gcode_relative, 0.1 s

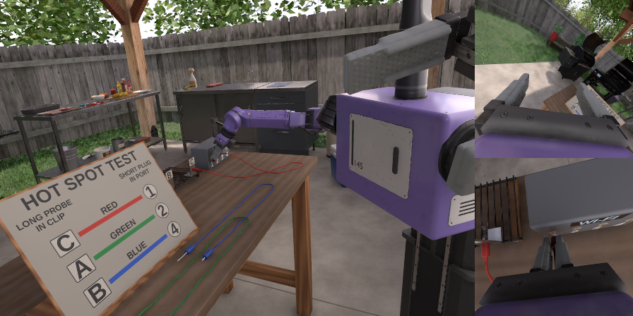R 338 -796 61, 42 -37 -83, -67 -74 -1, 13. L 448 429 471, 97 -12 -21, -3 -93 37, 94. Base. Camera 596 587 515, -24 -92 -32, -96 28 -9

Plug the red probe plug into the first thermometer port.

T1 G91 G1 X-1.7 Y1.2 Z-0.5 A-1.9 B-2.0 C0.0 S0.5
